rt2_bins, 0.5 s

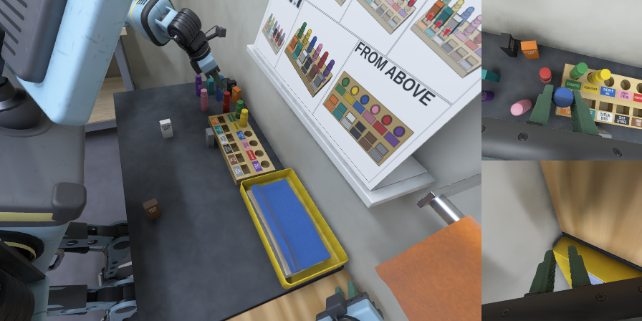R 656 -385 866, 62 49 -61, -71 0 -71, 20. L 579 293 963, 50 -1 -87, 0 -100 1, 26. Base. Camera 348 -407 1440, 29 58 -77, 93 -35 9

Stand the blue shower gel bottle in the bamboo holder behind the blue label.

0 128 128 128 128 128 128 210 132 69 101 128 129 127 206 128 128 128
